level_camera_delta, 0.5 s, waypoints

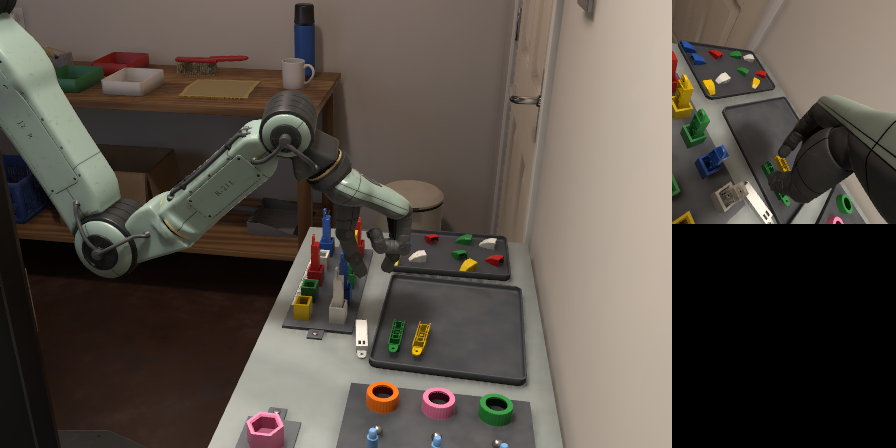R 60 507 944, 4 100 -7, 95 -2 31, 11, tips 19 35 148, 21 77 150, 8 52 89, -13 49 79. Base. Camera 617, 0 42 91, 100 -1 0

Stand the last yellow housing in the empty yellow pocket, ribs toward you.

R556543429554557504501t501501500i500499500m500500500r500500500 B500500499
